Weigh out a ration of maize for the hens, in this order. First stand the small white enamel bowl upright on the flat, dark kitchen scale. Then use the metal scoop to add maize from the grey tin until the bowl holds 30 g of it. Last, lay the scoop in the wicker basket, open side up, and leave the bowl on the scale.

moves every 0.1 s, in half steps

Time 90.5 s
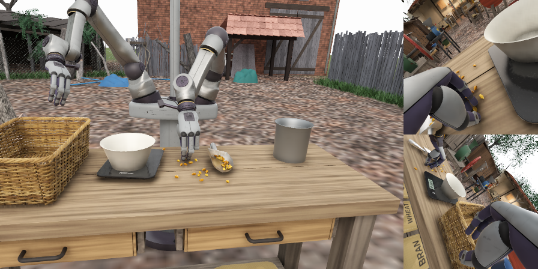C519 R371552497489593465563479426032t517527637i525576638m506576638r486577633 L485590472500600498476502597009t516465638i523438638m505441638r489469588

Lt500490499i499507500m500506500
Li499507500m500506500
Lt500491499i499507499
Lt500491499
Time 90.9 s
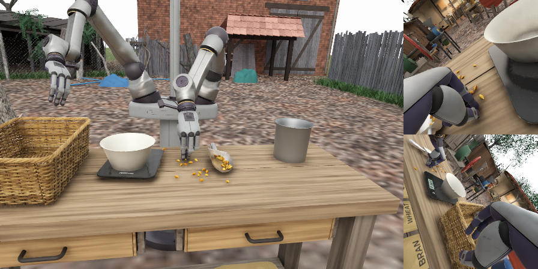C519 R371552497489593465563479426032t517527637i525576638m506576638r486577633 L485590471500600498476502597000t516459638i523446638m506448638r489469588

Lt500491499
Lt501491499
Lt501492497i500503499m500502498r500501498
Lt501492497m500503498r500501495
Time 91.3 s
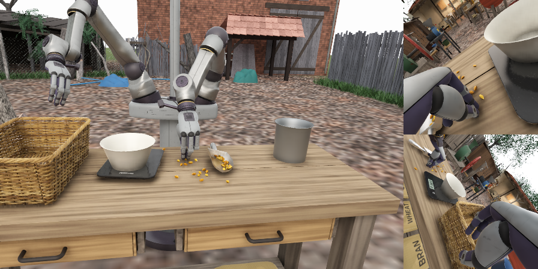C519 R371552497489593465563479426032t517527637i525576638m506576638r486577633 L485590471500600498476502597000t516456638i523447638m505448638r489469588

Lt501491497r500502495
Lm500502499r500501495
Lr500501496
Lr500500496
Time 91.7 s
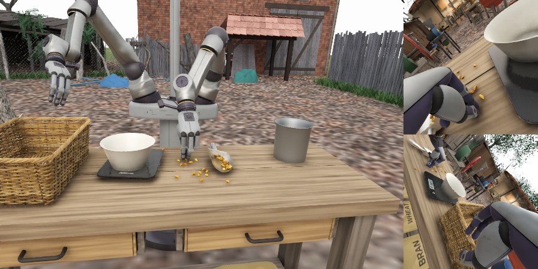C519 R371552497489593465563479426032t517527637i525576638m505576638r486577633 L485590471500600498476502597000t516457638i523447637m506449637r489471580

L502510500
L502506500
L500500500r500500499
L500494500
L500488500
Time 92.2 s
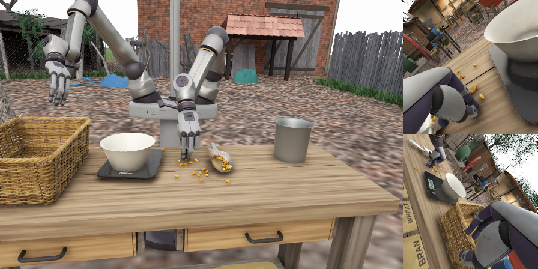C519 R371552497489593465563479426032t517527637i525576638m505576638r486577633 L485590472500600498476502597000t516456638i523446638m506449637r489471579

L500482500
L500480500
L500478498
L500478498
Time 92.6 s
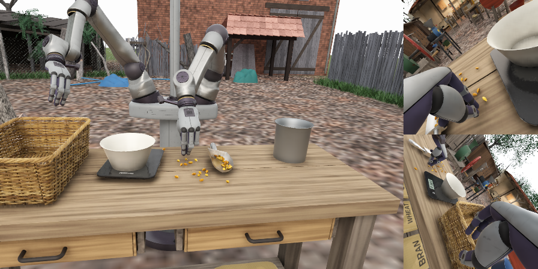C519 R371552497489593465563479426032t517527637i525576638m506576638r486577633 L485585472500600498476502597000t516456638i523446638m505449637r489471579

L500486500t500497499i500498500m500496500r500500503
Lm500495500r500499506
Lt500498499r500499507
Lt500497499i500501499m500499500r500499505
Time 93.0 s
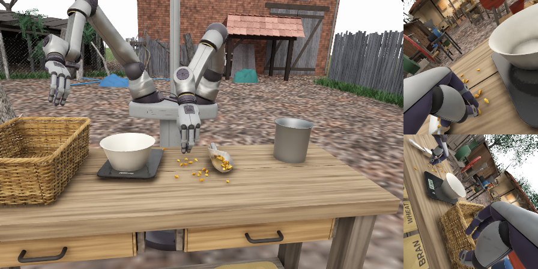C519 R371552497489593465563479426032t517527637i525576638m506576638r486577633 L485584472500600498476502597000t516455637i523443638m505444637r489470584

Lt500495499i500503499m500501500r500500502
Lr500500499
Lr500500497
Lt501497499i500502499r500500498
Lr500500501
hold
hold
Lt501496499
Lr500500499
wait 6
Lt500497499
hold
hold
hold
hold
Lt501496499
hold
hold
hold
hold
hold
Lt500497499
hold
hold
hold
Lt501496499
hold
Lr500500499
hold
hold
